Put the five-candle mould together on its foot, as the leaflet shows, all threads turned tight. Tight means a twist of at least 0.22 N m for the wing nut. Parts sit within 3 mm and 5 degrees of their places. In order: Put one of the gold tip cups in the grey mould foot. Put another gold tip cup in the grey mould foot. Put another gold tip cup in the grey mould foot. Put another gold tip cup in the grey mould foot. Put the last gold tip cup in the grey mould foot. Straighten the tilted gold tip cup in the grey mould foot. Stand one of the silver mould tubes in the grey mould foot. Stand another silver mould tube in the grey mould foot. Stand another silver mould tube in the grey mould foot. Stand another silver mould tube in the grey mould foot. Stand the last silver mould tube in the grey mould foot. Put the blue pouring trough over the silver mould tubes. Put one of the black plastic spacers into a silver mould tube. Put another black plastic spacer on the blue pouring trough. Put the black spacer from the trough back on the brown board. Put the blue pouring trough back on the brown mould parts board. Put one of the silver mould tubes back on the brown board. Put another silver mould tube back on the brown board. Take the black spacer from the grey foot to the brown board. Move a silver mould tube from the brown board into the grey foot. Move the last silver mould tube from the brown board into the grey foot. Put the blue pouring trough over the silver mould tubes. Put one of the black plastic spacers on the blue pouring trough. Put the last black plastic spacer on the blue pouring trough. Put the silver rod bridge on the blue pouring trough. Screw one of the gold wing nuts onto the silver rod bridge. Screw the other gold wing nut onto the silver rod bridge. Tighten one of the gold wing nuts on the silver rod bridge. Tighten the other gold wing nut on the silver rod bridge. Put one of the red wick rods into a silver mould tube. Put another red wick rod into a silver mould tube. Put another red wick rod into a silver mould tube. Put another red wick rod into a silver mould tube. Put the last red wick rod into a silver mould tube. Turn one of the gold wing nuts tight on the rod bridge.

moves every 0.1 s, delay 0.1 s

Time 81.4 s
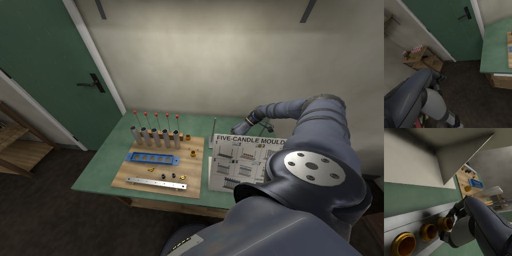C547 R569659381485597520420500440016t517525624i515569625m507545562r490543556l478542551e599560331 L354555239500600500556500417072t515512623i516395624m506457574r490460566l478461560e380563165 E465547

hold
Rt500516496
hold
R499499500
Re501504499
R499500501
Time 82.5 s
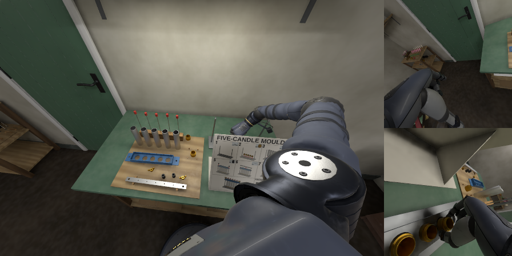C547 R568661381485597520420500440016t516526624i515569625m507545562r490543556l478542551e599562331 L354555239500600500556500417072t515512623i516395624m506457574r490460566l478461560e381563165 E465547

hold
hold
Rt500515496i503483495
hold
R500499501
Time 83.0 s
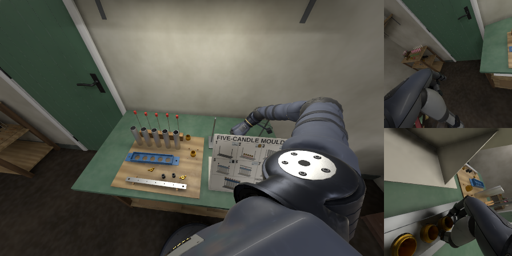C547 R568661381485597520420500440016t516526624i515569625m507545562r490543556l478542551e599563331 L354555239500600500556500417072t515512623i516395624m506457574r490460566l478461560e381563165 E465547

R500496501
R500493501
R500492500
R501493499
R501496498499500500500
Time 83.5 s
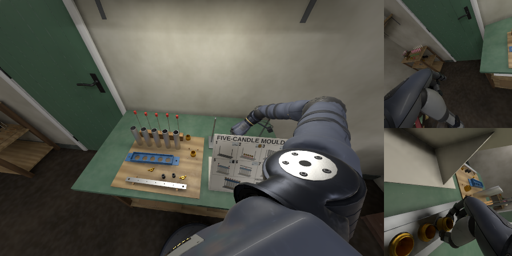C547 R568659381485597520420500440016t516525624i515568625m507545562r490543556l478542551e600562330 L354555239500600500556500417072t515512623i516395624m506457574r490460566l478461560e380563165 E465547

R501498498
hold
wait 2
R500501499
R501503499
R501503500
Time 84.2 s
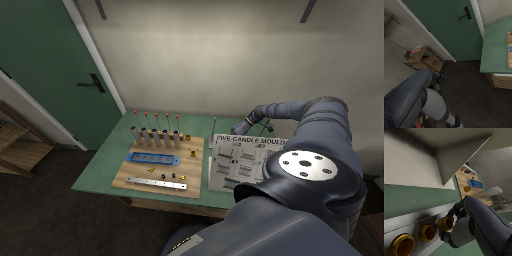C547 R568659380485597519420500440016t516525624i515568625m507545562r490543556l478542551e600561330 L354555239500600500556500417072t515512623i516395624m506457574r490460566l478461560e380563165 E465547

R500503500
R499505500
R500506500
hold
hold
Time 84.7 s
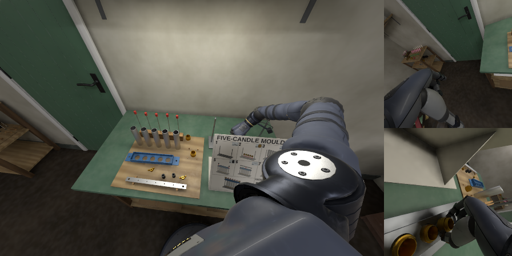C547 R568661381485597519420500440016t514526624i515569625m507545562r490543556l478542551e599563331 L354555239500600500556500417072t515512623i516395624m506457574r490460566l478461560e381563165 E465547

hold
R501498499
R501494499
R501492499
R500492500
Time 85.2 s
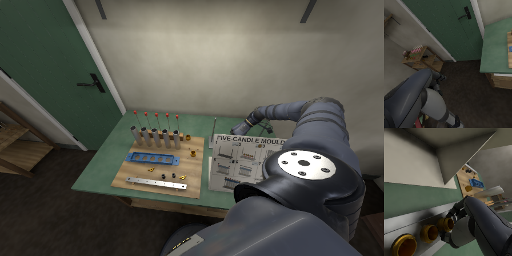C547 R569660380485597519420500440016t514526624i515568625m507545562r490543556l478542551e600562330 L354555239500600500556500417072t515512623i516395624m506457574r490460566l478461560e381563165 E465547

R500494501502500503500
R500497501505500505500
R501499500504500504500
hold
hold
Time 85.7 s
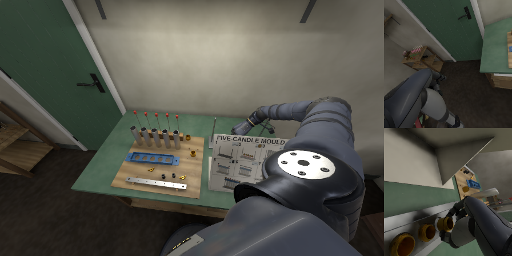C547 R569658381481595524420499440016t515525624i515568625m507545562r490543556l478542551e602561329 L354555239500600500556500417072t515512623i516395624m506457574r490460566l478461560e381563165 E465547

hold
Rt503516496i502484496
hold
R499499499
hold
hold
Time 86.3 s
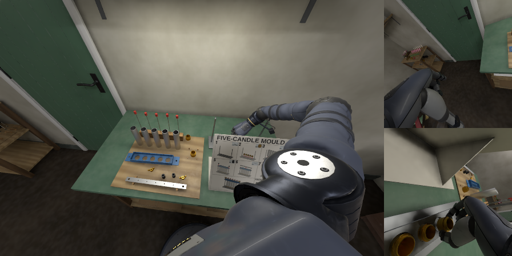C547 R568658381481595524420499440016t516525624i515568625m507545562r490543556l478542551e602561329 L354555239500600500556500417072t515512623i516395624m506457574r490460566l478461560e380563165 E465547

hold
R501500499
R502500499
R502500499
hold
R501501499
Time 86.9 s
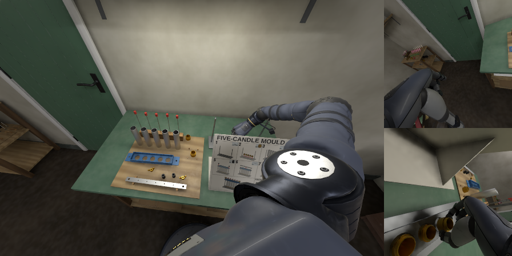C547 R569658380480595524420499440016t516525624i515568625m507545562r490543556l478542551e602561328 L354555239500600500556500417072t515512623i516395624m506457574r490460566l478461560e381563165 E465547

R501503499
R501505499
R501507498
R501509497
R502510496e499507501
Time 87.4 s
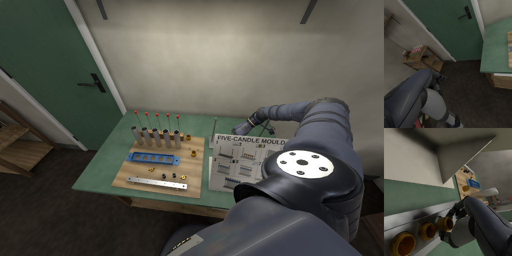C547 R570659382481595525420500440016t516525624i515568625m507545562r490543556l478542551e602562330 L354556239501600500556500417072t515512623i516395624m506457574r490460566l478461560e382564165 E465547

R502510496e500506499
hold
R504509495
R504508495
L506496505
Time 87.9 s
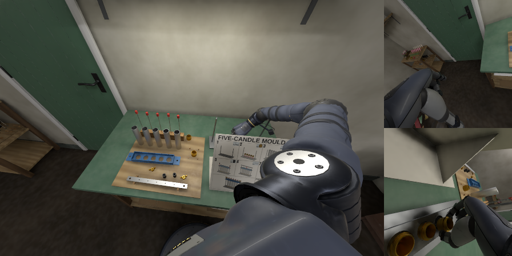C547 R570660383481595526420500441016t516525624i515568625m507545562r490543556l478542551e603563330 L355556240501600501556500417072t515512623i516395624m506457574r490460566l478461560e382564166 E465547

R504504495
R504500495
R504496496 L507496502
R505493498 L505496500
R505493499
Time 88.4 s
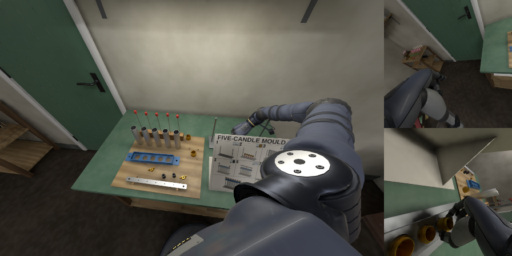C547 R569658380480595524420498440016t516525624i515568625m507545562r490543556l478542551e603562328 L355555239500600500556500417072t515512623i516395624m506457574r490460566l478461560e381563164 E465547

R502496498500500500500 L501499498
R500498499
L500501498
hold
L500500499
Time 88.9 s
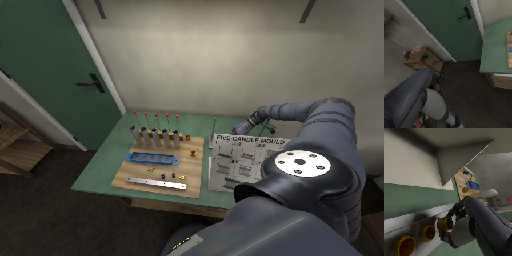C547 R569657380480595524420498440016t516525624i515568625m507545562r490543556l478542551e603561327 L354555239500600500556500417072t515512623i516395624m506457574r490460566l478461560e381563165 E465547

R499500500
R499502500
R500504500
R501504500
R501504499 L500500501
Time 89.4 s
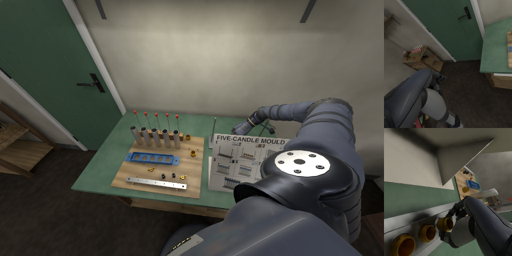C547 R569658381480595524420498440016t516525624i515568625m507545562r490543556l478542551e602561328 L354555239500600500556500417072t515512623i516395624m506457574r490460566l478461560e381564165 E465547

R501506498 L501500502
R501508498
R501510497
R502511496
R502510496
